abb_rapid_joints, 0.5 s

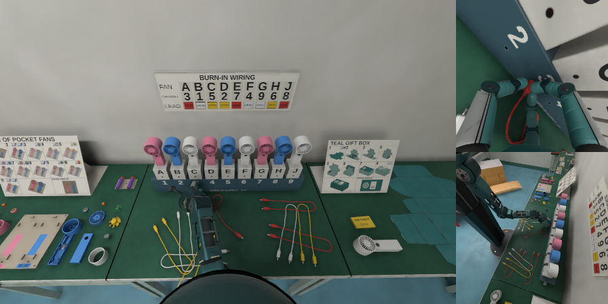R joints -15 10 86 27 -58 55, 602 150 60, 83 -4 -56, 23 -89 40, 11, tips 0 -18 150, 5 3 145, -15 9 150. Torso joints 716. Base. Head 0 46. Camera 111 0 813, 70 0 -72, 0 -100 0
MoveAbsJ [-15.4,10.4,86.4,27.5,-58.1,55.0], vmax, fine, tool0;
g_MoveTo 11.1;
Set_thumb [0.0,-17.9,150.1];
Set_index [5.1,2.9,144.7];
Set_middle [-15.5,8.9,150.4];
Set_torso [716.0];
Set_base [0.0,0.0,0.0];
Set_head [0.1,45.7];

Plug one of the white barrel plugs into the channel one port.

MoveAbsJ [-16.9,5.7,97.0,25.9,-63.5,58.4], vmax, fine, tool0;
g_MoveTo 27.9;
Set_thumb [0.0,-22.4,152.2];
Set_index [18.8,10.5,151.9];
Set_middle [-19.6,11.2,152.4];
Set_base [0.1,0.0,0.0];
